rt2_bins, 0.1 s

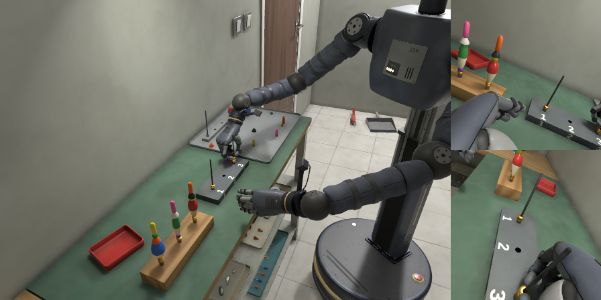R 605 -272 45, -3 23 -97, 96 28 4, 3, tips 18 33 106, 18 58 108, 7 44 67, -10 41 60, -22 40 54. L 665 14 111, -30 -79 -54, -92 38 -4, 96, tips 15 12 123, 21 -106 124, 4 -106 125, -12 -107 122, -28 -104 102. Base. Camera 1077 660 755, -36 -76 -54, -89 46 -5

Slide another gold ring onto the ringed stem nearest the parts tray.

0 128 128 128 128 128 128 255 128 128 128 128 128 128 128 128 128 128 128 128 128 128 128 128 128 128 128 128 128 0 128 128 128 128 128 128 128 128 128 128 128 128 128 128 128 128 128 128
